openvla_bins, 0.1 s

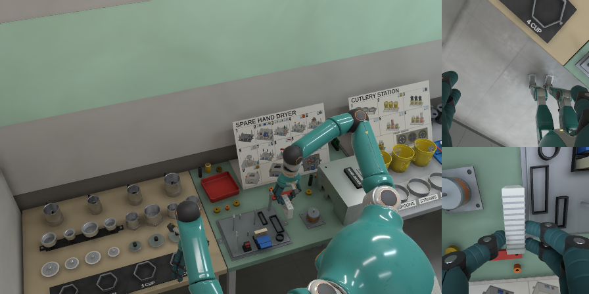R 256 202 1808, -1 73 68, -96 18 -21, 17, tips 0 -17 145, 12 17 146, -12 16 147. L -92 360 1473, 1 74 68, 59 -55 59, 126, tips 0 75 145, 12 -74 147, -12 -74 147. Base. Camera 2346, -1 -74 -68

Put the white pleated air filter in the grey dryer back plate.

119 134 125 128 128 128 4 128 128 128 128 128 128 128 128 128 128 128 128 128 128 128 255 128 128 128 128 128 128 128 128 128 128 128 128
